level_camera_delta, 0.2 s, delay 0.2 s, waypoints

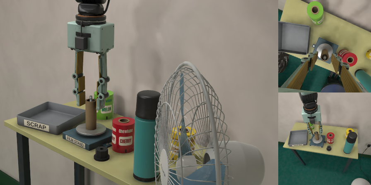R -136 456 1299, 0 100 -1, 89 0 -46, 58. Camera 590, 1 31 95, 100 -3 0

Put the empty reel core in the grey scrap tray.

R500510500501500500500
